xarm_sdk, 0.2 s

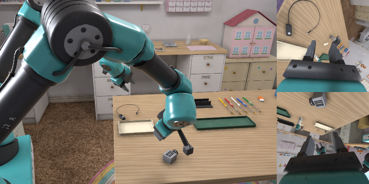R 608 -161 966, 14 64 -75, -93 -18 -32, 55. L 639 272 969, 55 24 -80, 76 26 60, 41. Camera 232 -782 1433, 37 84 -41, 92 -40 0
right.set_servo_cartesian([608.3, -161.4, 966.2, -156.7, 34.8, -65.1])
right.set_gripper_position(497)
left.set_servo_cartesian([638.9, 272.0, 969.2, 143.4, -2.4, 110.6])
left.set_gripper_position(367)

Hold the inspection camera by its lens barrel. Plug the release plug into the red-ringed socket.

right.set_servo_cartesian([608.4, -161.7, 965.7, -156.5, 29.4, -57.5])
left.set_servo_cartesian([646.7, 273.1, 956.6, 147.7, -5.9, 106.3])
